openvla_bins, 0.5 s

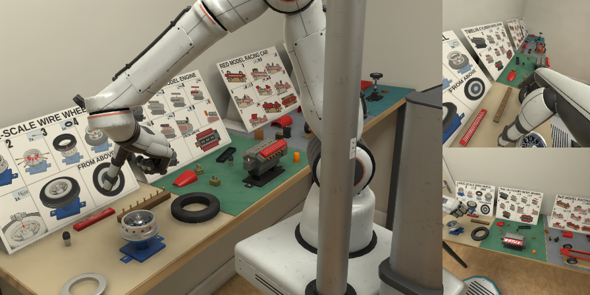R -220 68 1146, -28 75 60, 65 -31 70, 96, tips 21 -14 176, 22 145 177, 9 62 105, -14 57 94, -30 55 84. Base. Camera 641, -5 -92 -38

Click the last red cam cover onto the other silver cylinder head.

51 145 159 114 139 114 181 128 128 128 128 128 128 128 128 128 128 128 128 128 128 128 128 128 128
